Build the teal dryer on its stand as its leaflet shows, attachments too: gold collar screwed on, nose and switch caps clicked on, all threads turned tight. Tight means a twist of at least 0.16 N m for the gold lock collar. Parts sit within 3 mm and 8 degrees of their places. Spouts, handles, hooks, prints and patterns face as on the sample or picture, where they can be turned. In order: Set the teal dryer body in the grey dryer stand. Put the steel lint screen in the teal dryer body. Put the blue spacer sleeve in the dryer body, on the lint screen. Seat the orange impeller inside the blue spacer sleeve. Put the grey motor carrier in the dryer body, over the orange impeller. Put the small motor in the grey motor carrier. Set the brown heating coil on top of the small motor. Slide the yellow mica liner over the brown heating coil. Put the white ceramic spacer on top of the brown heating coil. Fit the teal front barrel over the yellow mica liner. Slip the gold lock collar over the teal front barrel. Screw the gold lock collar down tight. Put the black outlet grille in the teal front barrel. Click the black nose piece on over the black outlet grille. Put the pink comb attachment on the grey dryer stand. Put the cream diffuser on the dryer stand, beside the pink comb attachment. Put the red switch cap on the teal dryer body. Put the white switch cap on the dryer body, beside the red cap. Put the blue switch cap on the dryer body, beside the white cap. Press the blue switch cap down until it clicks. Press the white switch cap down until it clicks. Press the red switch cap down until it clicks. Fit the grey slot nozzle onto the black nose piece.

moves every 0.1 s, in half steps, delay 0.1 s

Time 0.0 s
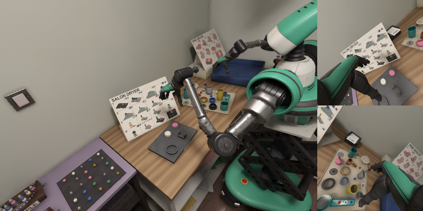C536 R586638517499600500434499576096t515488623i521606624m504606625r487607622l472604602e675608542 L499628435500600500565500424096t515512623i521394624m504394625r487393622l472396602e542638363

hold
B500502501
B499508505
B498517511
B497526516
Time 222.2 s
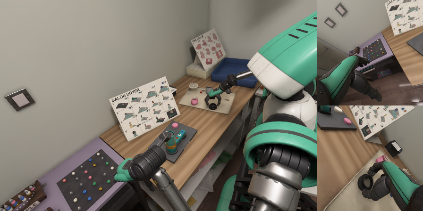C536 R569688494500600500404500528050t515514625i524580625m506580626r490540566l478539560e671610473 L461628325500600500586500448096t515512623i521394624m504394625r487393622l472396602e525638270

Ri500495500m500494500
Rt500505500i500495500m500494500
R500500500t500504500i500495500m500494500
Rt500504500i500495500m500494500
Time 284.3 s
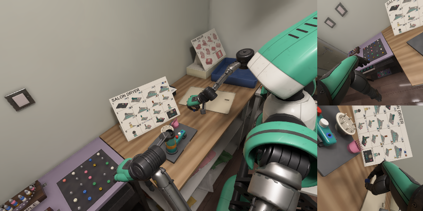C536 R527669458516591539408499540002t515535624i516560625m507545563r490543556l478542551e602605484 L461628325500600500586500448096t515512623i521394624m504394625r487393622l472396602e525639270

R441490412e401500454
R441492412e407502448
R442498412e413506441
R447508418e424512440
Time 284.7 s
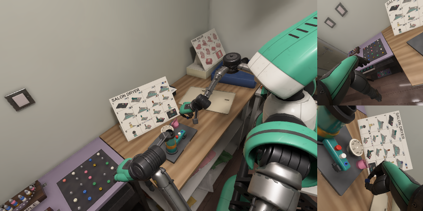C536 R514667439517591539408500540002t515535624i516560625m507545563r490543556l478542551e581606473 L461628325500600500586500448096t515512623i521394624m504394625r487393622l472396602e524639270

R460522438e444516450
R474530459
R487532481
R495526494
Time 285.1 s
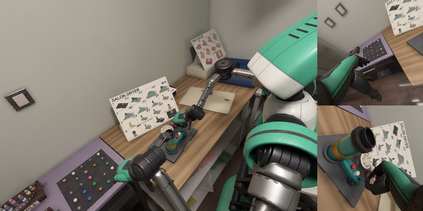C536 R506672427517591539408500540002t515535624i516560625m507545563r490543556l478542551e572610464 L461628325500600500586500448096t515512623i521394624m504394625r487393622l472396602e524639270

R500514500
R502504501
hold
hold
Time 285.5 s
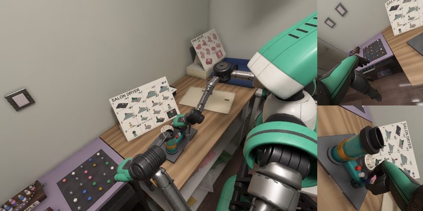C536 R506675427516591539408499540002t515535624i516560625m507545563r490543556l478542551e571611464 L461628325500600500586500448096t515512623i521394624m504394625r487393622l472396602e524639270

R500500500
R499504502
R498508501
R498510501
R499510502
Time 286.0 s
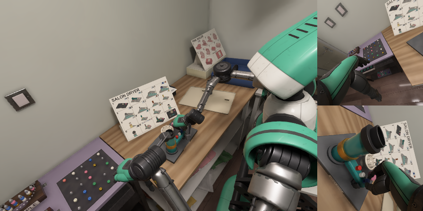C536 R506676427516591539408499540002t515535624i516560625m507545563r490543556l478542551e571611464 L461628325500600500586500448096t515512623i521394624m504394625r487393622l472396602e524639270

hold
hold
Rt502511496
hold
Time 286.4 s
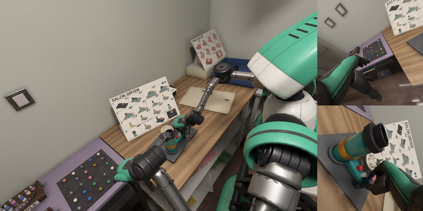C536 R505678427516591539408499540002t515535624i516560625m507545563r490543556l478542551e571612464 L461628325500600500586500448096t515512623i521394624m504394625r487393622l472396602e524639270

R500500500t502508497i501493498
Rt500503499i500498499
R500502500t499500500i500501500
Rt499499500i500501500
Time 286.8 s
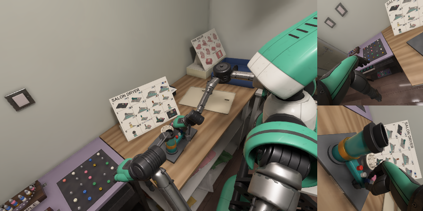C536 R505678427516591539408499540003t516534624i516561625m507545563r490543556l478542551e571612464 L461628325500600500586500448096t515512623i521394624m504394625r487393622l472396602e524639270

Rt500498500i500502500
R500496500t500498500i500502500
R500490500t500493500i500505500m500500502r500499501l500499501
R500480500r500499502l500498504
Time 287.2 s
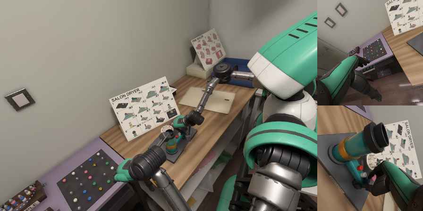C536 R505678427516591539408499540007t515532624i516563625m507545563r490543556l478542551e571612464 L461628325500600500586500448096t515512623i521394624m504394625r487393622l472396602e524639270

R500472500m500498507r500498506l500499503
R500470500i499501500m499498508r500499504l501499506
R502476501m499499507r500497504
R502486501m499501505r500499505l501499504
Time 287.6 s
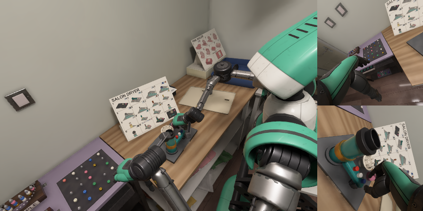C536 R505672427516591539408499540014t515526624i515567625m506543570r490541561l478540556e572610465 L461628325500600500586500448096t515512623i521394624m504394625r487393622l472396602e524639270

Rm500500502l500500502
Rm500501502
Rl500500501
Rt500501500i500501500r500500501
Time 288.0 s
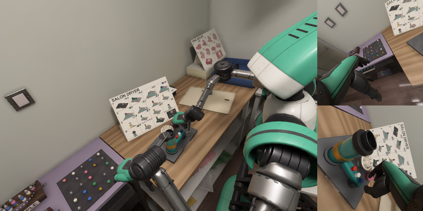C536 R506671427516591539408499540014t515526624i515567625m506544574r490540565l478539559e572609465 L461628325500600500586500448096t515512623i521394624m504394625r487393622l472396602e524639270

Rt515505500i500509501m500500505r500500502
Rt539524492i500535498m498511532r500500516l500499506
Rt550543477i503559485m497553551r496526548l497508530
Rt537558461i509562474m497598531r493577547l487542544
Rt504560454i509538479m500599497r492598519l481574526
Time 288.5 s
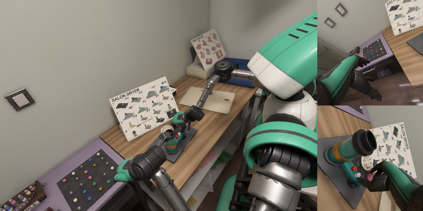C536 R506671427516591539408499540017t552545618i515600624m504554606r490540585l480538569e572609465 L461628325500600500586500448096t515512623i521394624m504394625r487393622l472396602e524639270

Rt487541469i508516488m502562476r496578489l482574498
Rt489518486i504506494m502513491l493541487
Rt499499502i499494506m500496503r500510491l499516488
Rt499485510i492463523m499454520r501482511l501497502
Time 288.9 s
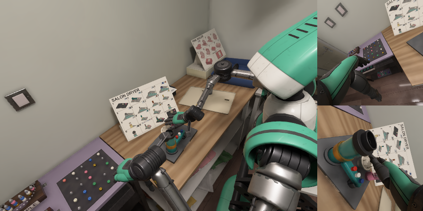C536 R506671427516591539408499540026t558603574i525639602m504650606r482638604l459616592e572609465 L461628325500600500586500448096t515512623i521394624m504394625r487393622l472396602e524639270

Rt490472514i492430527m500412501r504429513l506465514
Rt477460509i495422516m502406465r507404480l514428499
Rt467455496i500440501m502440454r506424454l516430471
Rt475470493i500471496r504467452l508455459
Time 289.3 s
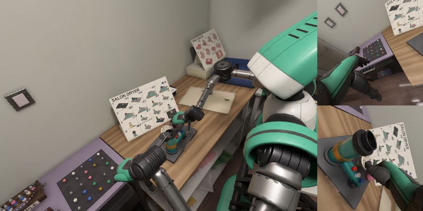C536 R506671427516591539408499540000t543571588i517567629m505551599r488555604l473565601e572609465 L461628325500600500586500448096t515512623i521394624m504394625r487393622l472396602e524639270

Rt485482494i500491498m501497490l505488469
Rt493496496m501499494r500500492
Rt497498498i500497499m500500495r500500497l501500495
R502500501497500503500t498498499i500497499m500500496l501500498e505494506
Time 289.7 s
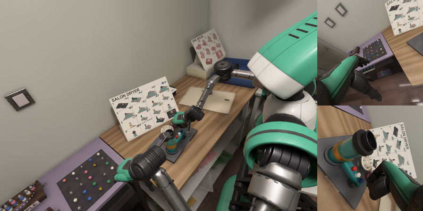C536 R506671427516591539408499540000t523546581i517550625m506543577r490540567l477538561e572609465 L461628325500600500586500448096t515512623i521394624m504394625r487393622l472396602e524639270

R504500499493500508500
R506500502489498517500t499499500
R508500502483496524500
R510502503479496527500
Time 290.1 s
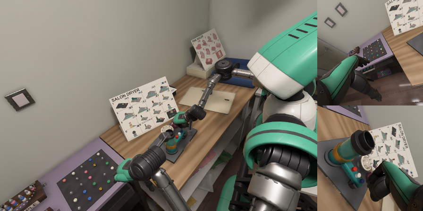C536 R506671427507594533408493539000t522544580i517547624m506543574r490540566l478538560e577610470 L461628325500600501586500448096t515512623i521394624m504394625r487393622l472396602e524639270

R509504505479496529500
R509506505478496531500
R510506503478496531500e554516535
R508506502481496530500
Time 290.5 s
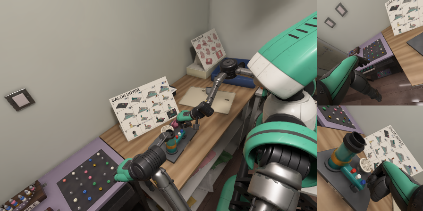C536 R507672427488597520410481538000t522544580i517547624m506543574r490540566l478538560e586613476 L461628325500600501586500448096t515512623i521394624m504394625r487393622l472396602e524639270

R505504504481498528500
R503506503486498521500
R501504502492498512500
R502502501496498505500
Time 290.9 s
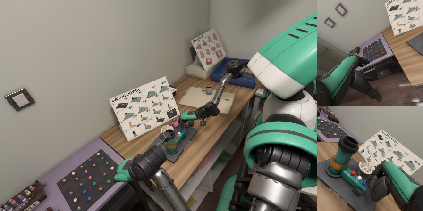C536 R507673427468595507414468540000t522544580i517547624m506543574r490540566l478538560e595617481 L461628325500600500586500448096t515512623i521394624m504394625r487393622l472396602e524639270

hold
hold
hold
R499508502
R499518502
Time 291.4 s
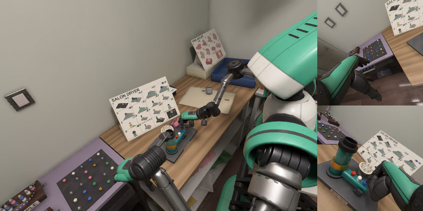C536 R507674427466594505414467540000t522544580i517547624m506543574r490540566l478538560e597618482 L461628325500600500586500448096t515512623i521394624m504394625r487393622l472396602e524639270

R502524501
R504522499
R506528500e497508497
R506534500i500501500
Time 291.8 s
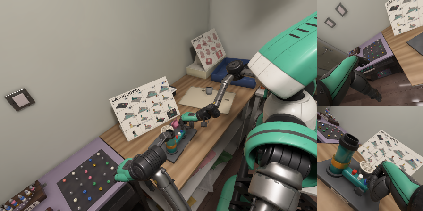C536 R507676427465593505415465539000t522544580i517548625m506543574r490540566l478538560e597620481 L462628325500600501586500448096t515512623i521394624m504394625r487393622l472396602e524639270

R504534501
Ri500501500
hold
hold
R499520502i500502501
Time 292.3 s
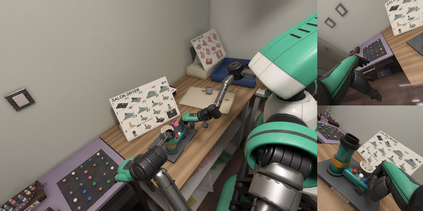C536 R508676427463593506415464539000t521544580i517548625m506543574r490540566l478538560e597620481 L462628324500600501586500448096t515512623i521394624m504394625r487393622l472396602e524639270

R498506501
R494494500i500501500
R489484495i500499500
R483482480
